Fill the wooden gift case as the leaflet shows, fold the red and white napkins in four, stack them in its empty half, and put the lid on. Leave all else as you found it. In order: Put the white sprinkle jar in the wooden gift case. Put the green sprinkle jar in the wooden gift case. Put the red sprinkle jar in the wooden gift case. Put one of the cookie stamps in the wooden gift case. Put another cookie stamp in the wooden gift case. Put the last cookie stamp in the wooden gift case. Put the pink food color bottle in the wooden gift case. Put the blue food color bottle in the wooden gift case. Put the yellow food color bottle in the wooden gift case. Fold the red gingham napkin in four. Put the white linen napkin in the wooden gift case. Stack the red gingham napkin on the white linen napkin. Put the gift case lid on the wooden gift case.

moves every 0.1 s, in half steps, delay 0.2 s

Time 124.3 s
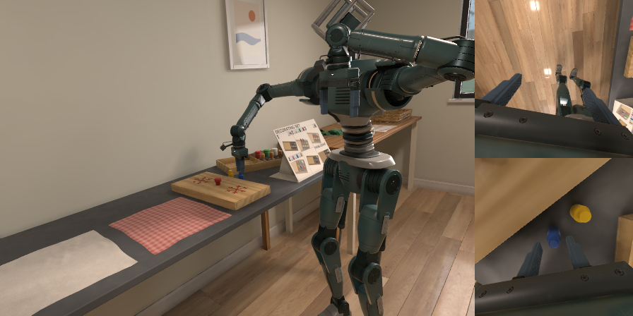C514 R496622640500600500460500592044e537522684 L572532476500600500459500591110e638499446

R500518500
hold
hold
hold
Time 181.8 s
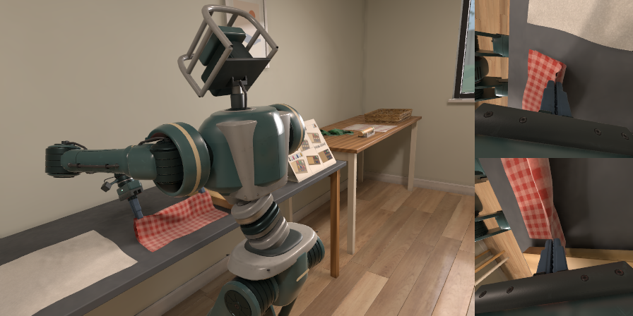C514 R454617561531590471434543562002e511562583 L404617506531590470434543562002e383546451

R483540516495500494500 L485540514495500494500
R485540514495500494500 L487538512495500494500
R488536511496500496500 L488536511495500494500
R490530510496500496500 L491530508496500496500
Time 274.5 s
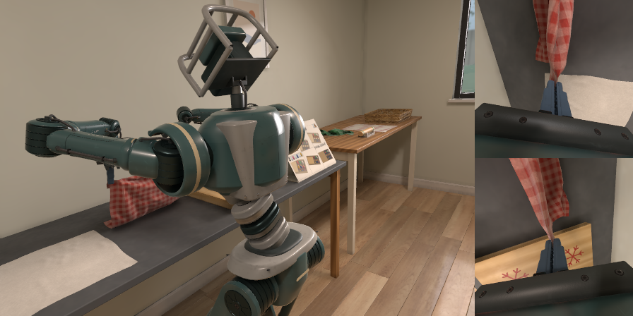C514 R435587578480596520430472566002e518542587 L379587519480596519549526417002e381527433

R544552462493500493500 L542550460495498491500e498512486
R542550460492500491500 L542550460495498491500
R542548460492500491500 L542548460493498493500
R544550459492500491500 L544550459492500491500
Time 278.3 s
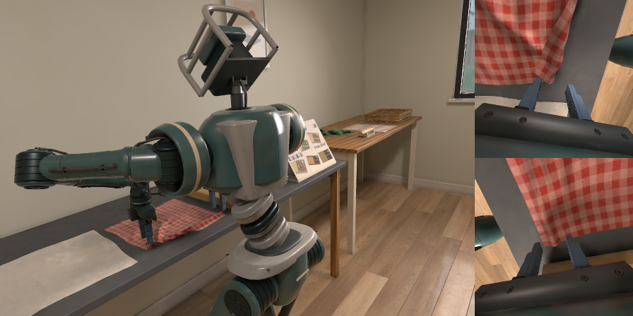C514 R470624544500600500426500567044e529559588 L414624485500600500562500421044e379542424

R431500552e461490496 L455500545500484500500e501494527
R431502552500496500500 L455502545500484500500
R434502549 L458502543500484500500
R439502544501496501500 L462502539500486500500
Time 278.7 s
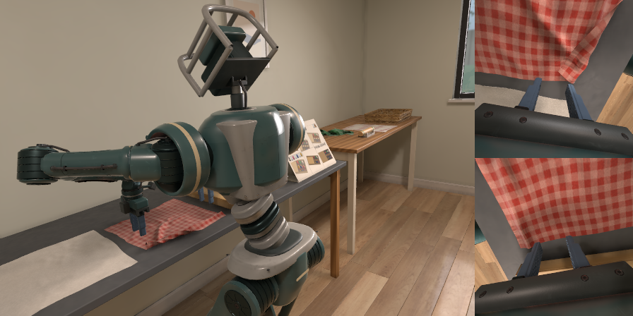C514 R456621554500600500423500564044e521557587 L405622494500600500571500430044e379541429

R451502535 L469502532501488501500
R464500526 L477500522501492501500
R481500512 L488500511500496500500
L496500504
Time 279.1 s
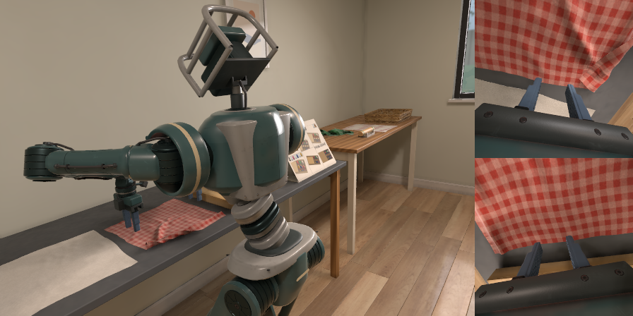C514 R444622563500600500422500562044e514557585 L398623501500600500578500437044e379542433

hold
hold
R501506501 L500504500
R501510501500498500500 L500510500
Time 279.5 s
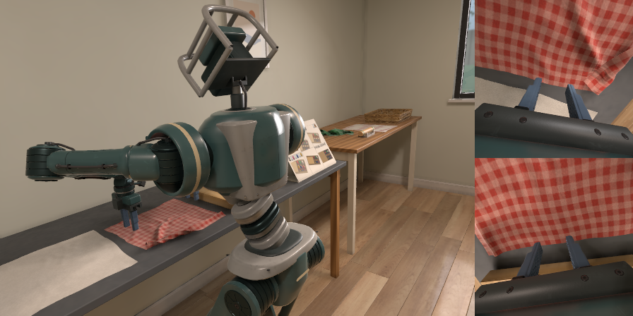C514 R443622563500600500422500562044e514557585 L397623502500600500578500438044e379542433

R501516501 L500516500
R500518500 L501518499
R500520500 L501518499
R500520500500498500500 L501518499
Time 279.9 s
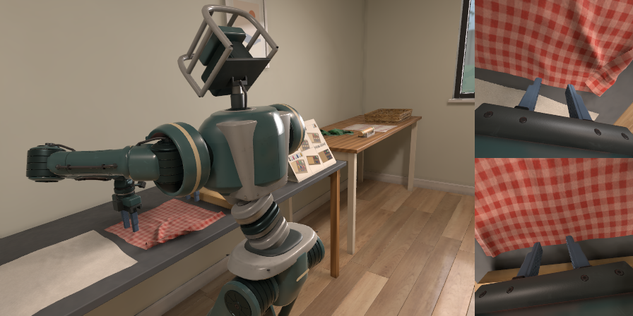C514 R443624564500600500421500562044e514559585 L397625502500600500578500438044e379543434

R501520499 L500518500
R501520499 L499518499
R500520500 L501518499
R500518500 L501520499
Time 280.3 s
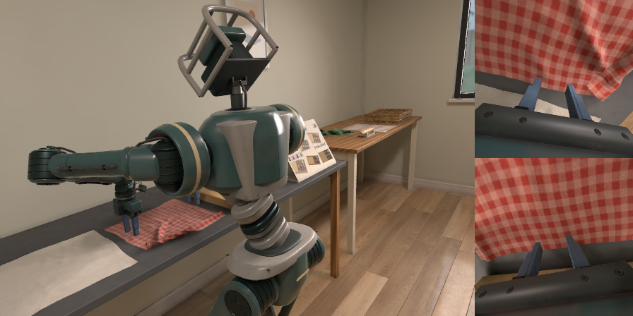C514 R443628564500600500421500561044e514561585 L397629502500600500578500438044e379545435

R500516500 L500518500
R500516500 L500516500
R500514500 L500514500
R500510500 L500510500
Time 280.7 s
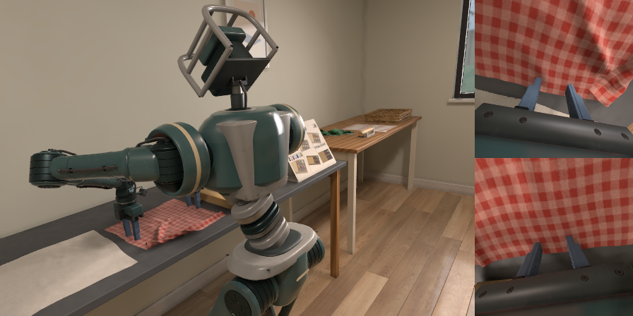C514 R443632564500600500421500561044e513562584 L397633502500600500578500438044e380547435

R500506500
L500504500
hold
hold
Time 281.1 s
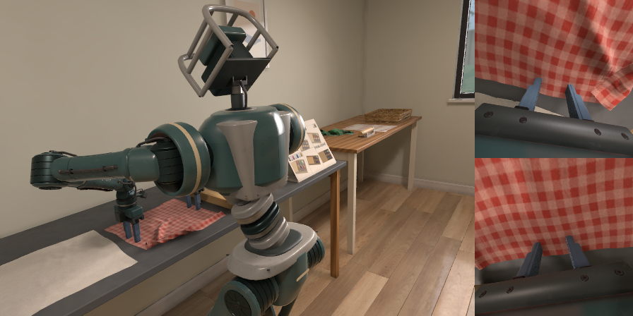C514 R443633564500600500421500561044e513563584 L397634502500600500578500438044e380547435

hold
R500504500500498500496 L500502500500500500495
hold
R500504500500500500497
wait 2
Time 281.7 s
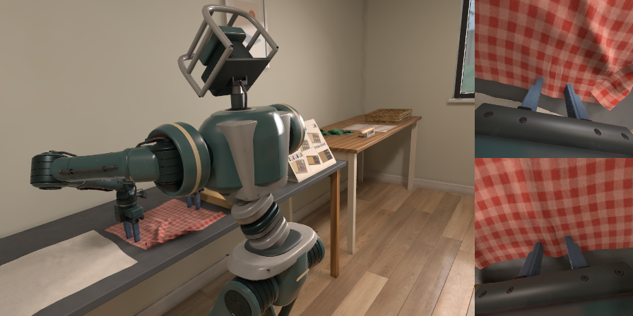C514 R443633564500600500420500561037e513563584 L397634502500600500578500438039e380547435

R500504500500500500497 L500502500500500500495
hold
hold
hold
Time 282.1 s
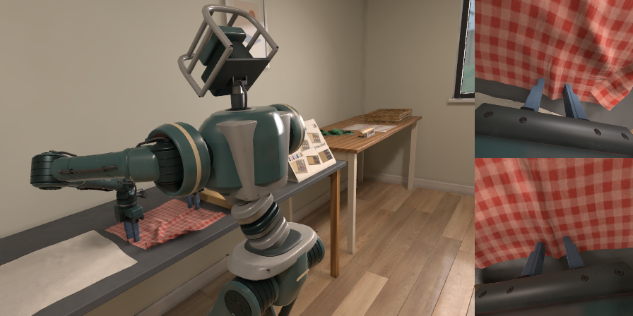C514 R443633564500600500421500561034e513563584 L397634502500600500578500438034e380547435

R500504500500500500495 L500502500500500500495
hold
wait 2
R500504500500500500495 L500502500500500500495
hold
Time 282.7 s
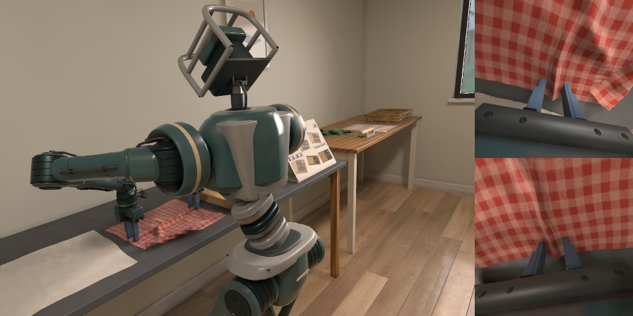C514 R443633564500600500421500561029e513563584 L397634502500600500578500438029e380547435

hold
hold
R500504500500500500495 L499502501500500500495
Le500494503
L500502500
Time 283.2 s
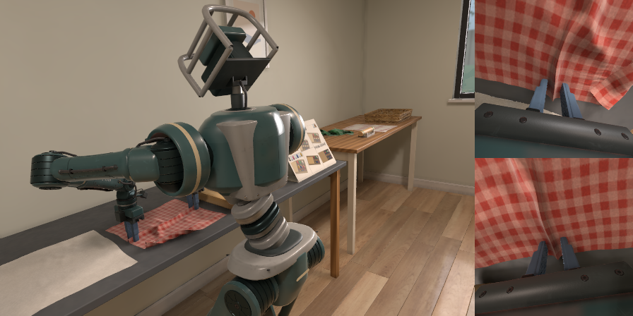C514 R443633564500600500421500561020e513563584 L397634502500600500578500438019e380547436

hold
hold
R500504500500500500495 L500502500500500500495
hold
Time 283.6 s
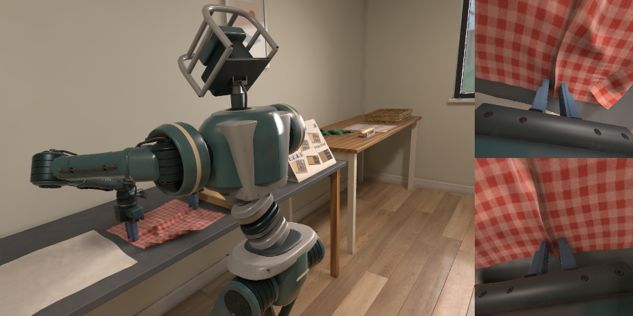C514 R443633564500600500421500561020e513563584 L397634502500600500578500438019e380547436

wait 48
R500504500500500500495 L500502500500500500496
hold
L500502500500500500496
R500504500500500500497
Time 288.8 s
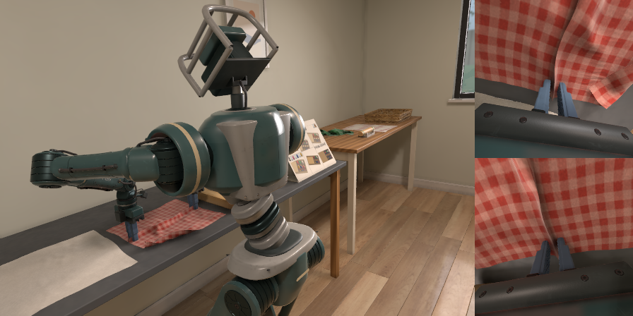C514 R443633564500600500421500561010e513563584 L397634502500600500578500438011e380547436

hold
R500504500500500500505
hold
hold
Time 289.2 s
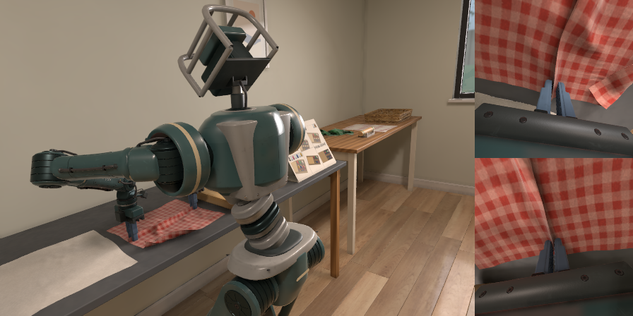C514 R443633564500600500421500561010e513563584 L397634502500600500578500438010e380547436

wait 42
R500504500500500500497 L499502501500500500497
hold
hold
hold
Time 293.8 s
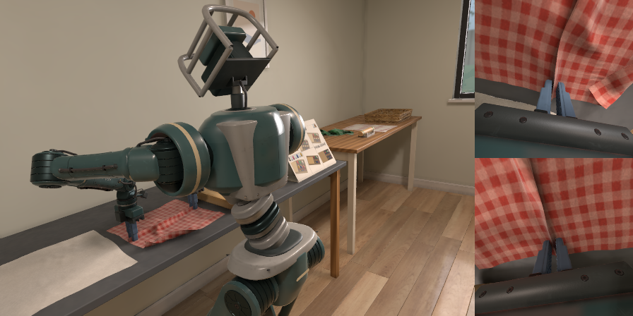C514 R443633564500600500421500561005e513563584 L397634502500600500578500438005e380547436

R500504500500500500495 L500502500500500500495
hold
hold
hold
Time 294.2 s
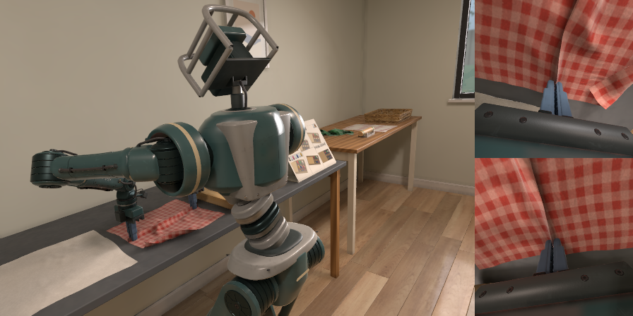C514 R443633564500600500421500561002e513563584 L397634502500600500578500438002e380547436

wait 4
R506486497 L501484499500502500500
R510468493499502501500 L504466496
R514446489499504501500 L507446496501504499500
R517434486500504500500 L509434495500506500500
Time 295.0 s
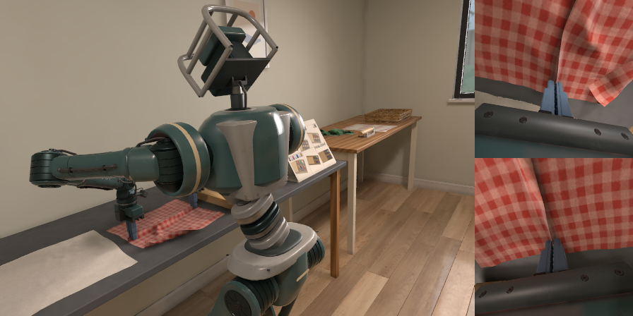C514 R444630563500600500421500561002e514561585 L397631502500600500578501437002e379545435

R517430486500504500500 L509430495499506499500
R520430486499504499500 L510430493499506499500
R522432485499504499500 L513430493500506500500e502464482
R522432485500504500500 L513432493500506500500e503462486
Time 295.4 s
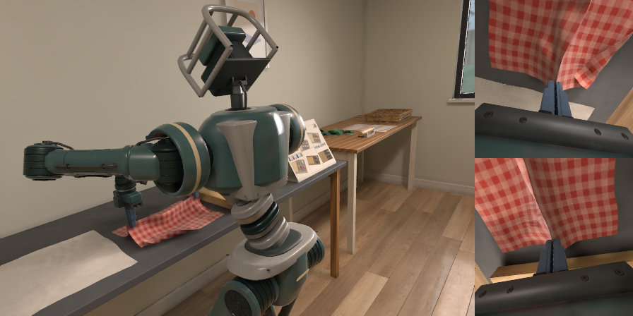C514 R448616560500600500423500563002e518555587 L399616500500600500575500434002e379539431

R523432484500506500500 L513432490
R524434485 L513434490499504499500
R524434485499504499500 L513434490500504500500
R523432484499504499500e513464505 L513434493500504500500
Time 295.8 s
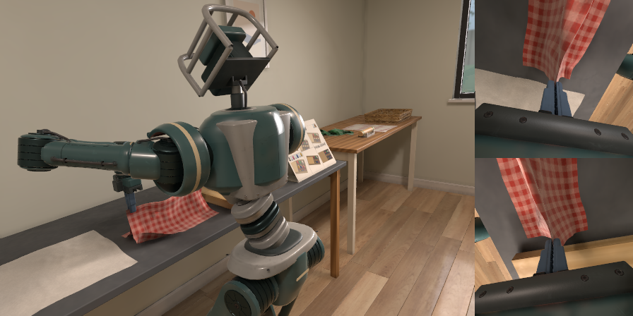C514 R453600556499600500425500566002e521549588 L402600498500600500572500431002e380532427

R522438485499504499500 L513438493500504500500
R520442486500504500500 L512442492500504500500
R517456489500504500500 L509456495
R512466492 L506466497500502500500
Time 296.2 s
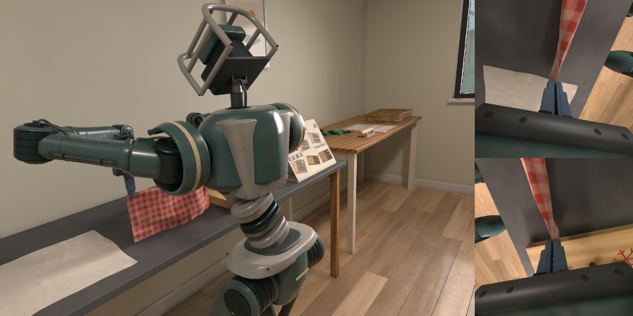C514 R458587553499600500427500568002e524542588 L405587497500600501571500429002e381526425

R504484496 L503484497
R500494500
R500500500 L500500500
hold
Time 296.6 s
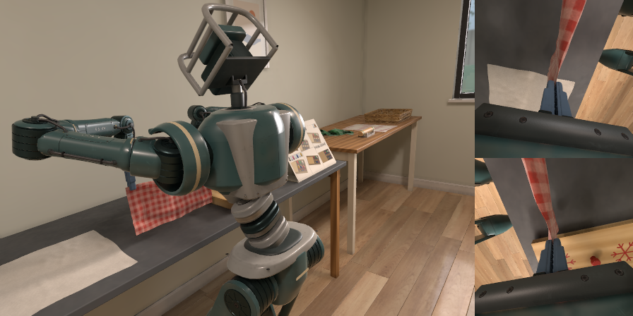C514 R459584553500600500427500569002e524540588 L406584496500600500570500429002e382525424

hold
hold
hold
hold
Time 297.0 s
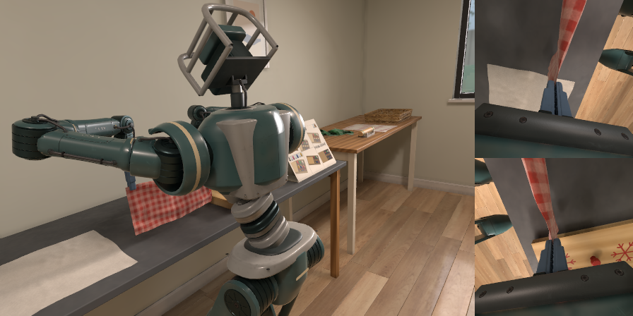C514 R459584553500600500427500569002e524540588 L406584496500600500570500429002e382525424

hold
hold
hold
hold
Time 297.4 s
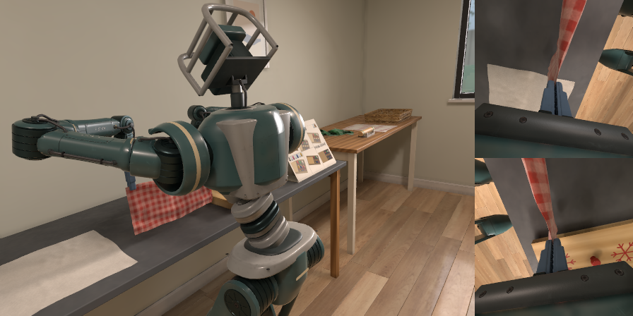C514 R459584553500600500427500569002e524540588 L406584496500600500570500429002e382525424

hold
hold
hold
R499514501 L499516501
R496530504 L496532504
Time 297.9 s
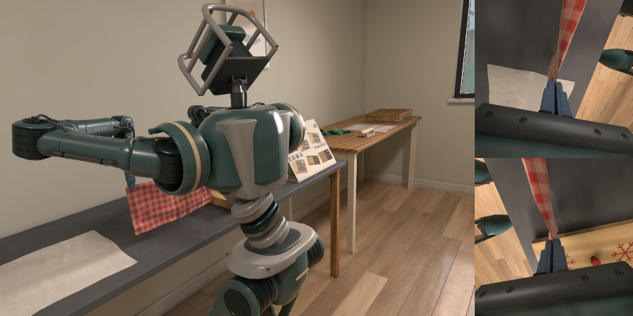C514 R459584553500600500427500569002e524540588 L406584496500600500570500429002e382525424

R494546508501502499500 L493546507499498499500
R490554512 L487554510
R481554518499500499500 L480554516499498499500
R475550523 L475548523
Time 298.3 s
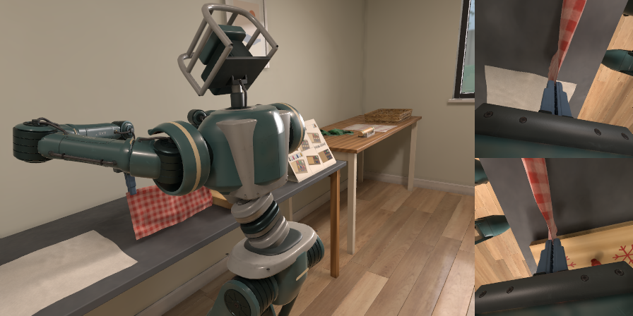C514 R458592554500600500428500569002e524544588 L404593498501600500571499430002e381529426

R471544527499500499500 L471544527497498497500
R471542530497500497500 L469542529
R468542530497500497500 L468542530497500497500e500514533
R469542529499500499500e479512495 L469542529497500497500
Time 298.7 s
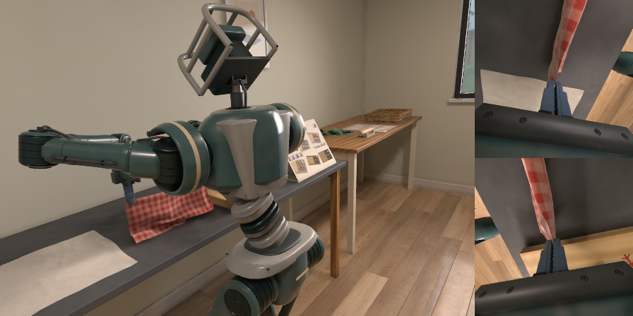C514 R453601559502600498428502569002e521549588 L399602502502600498572497430002e380533432

R469542529499500499500 L469542529
R468540530497500497500 L468542530499498499500
R468542530497500497500 L467542529496498498500
R468540530497500497500 L468540530497500497500
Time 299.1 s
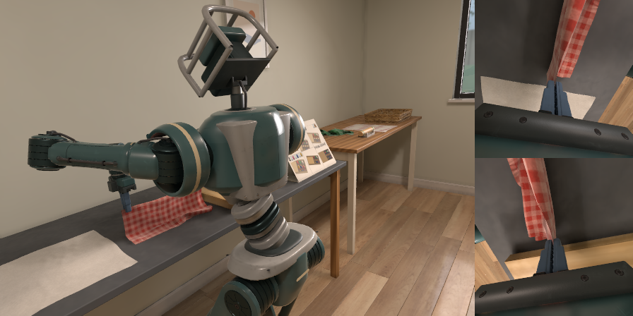C514 R446610565504600496428505569002e516552586 L392610509504600496572495431002e380537439

R469540532497500497500 L469540529497500497500
R468540533497500497500 L468540530497500497500
R467540532497500497500 L467540532496500496500
R468538530497500497500 L467538532
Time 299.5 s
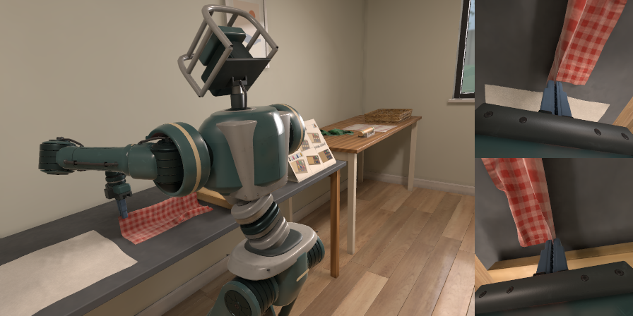C514 R439618572507600494428509569002e509556584 L386619515506600494572491431002e382543447

R469536529497500497500 L469536529497500497500
R472532526 L472532526497500497500
R477526522500500497500 L478526521
R483518516 L484520515499500499500
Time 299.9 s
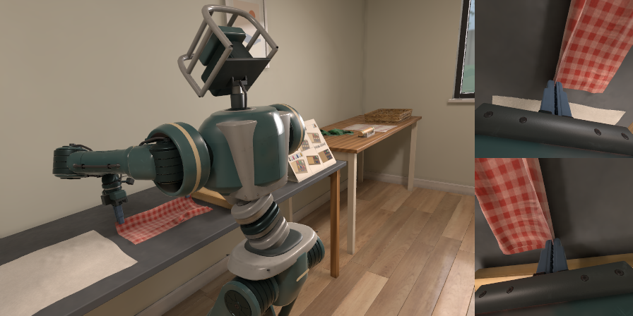C514 R433626578509599491428513568002e501560580 L379627521509599491572487431002e385549456

R491510508499500499500 L490510507
hold
hold
hold
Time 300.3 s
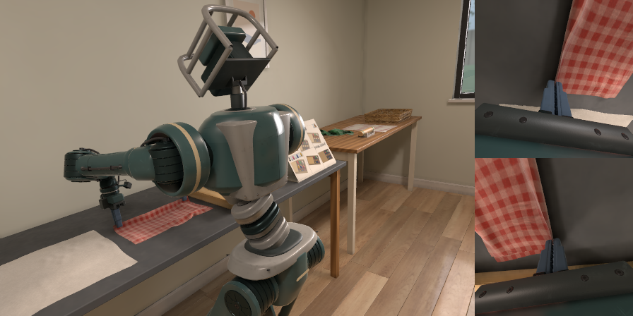C514 R430630581510599490428514568002e497561577 L376631524511599490572486432002e386552460

hold
R496500504500500500510 L496500504500500500510
R491502508500500500516 L491502508500500500516
R490502510 L491504511
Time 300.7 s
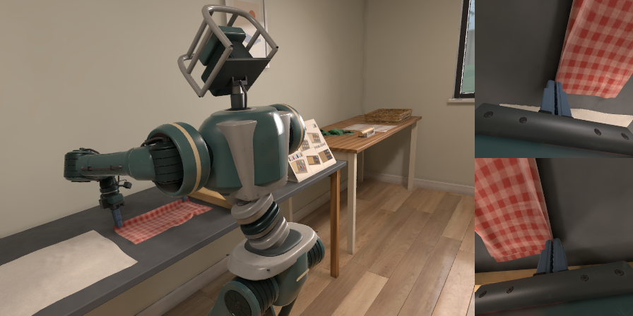C514 R430630581510599490428514568008e497561577 L376630524510599490572486432005e386552460

R490502510500500500510 L490504510500500500513
R490502510 L490502510
R490502510500500500509 L490502510500500500510
R490502510 L491502511
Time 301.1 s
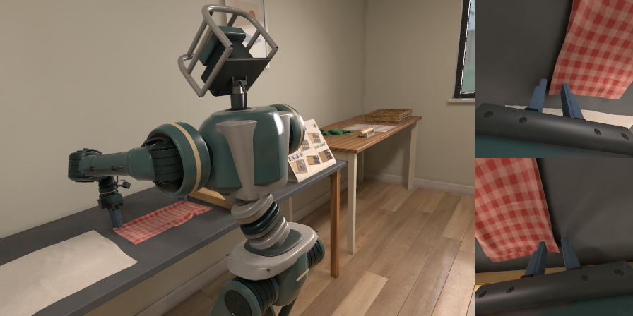C514 R427630583510599490428514568027e494561575 L373631526510599490572486432027e388553463

R490502510 L493502510
L494502505
hold
hold
